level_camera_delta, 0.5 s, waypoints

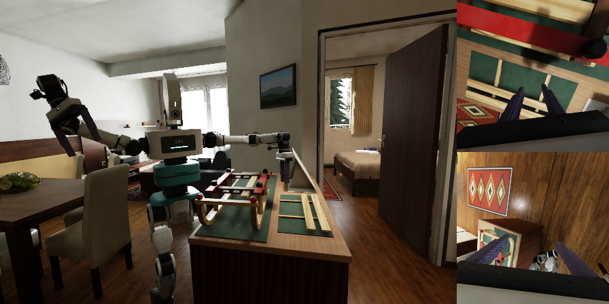R -549 58 784, 41 91 -7, -89 42 19, 128. L 316 350 1190, 0 99 -11, -16 11 98, 47. Base. Camera 504, -1 14 99, 100 5 0

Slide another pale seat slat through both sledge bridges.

R500500500 L545549447497431497500 B500500500
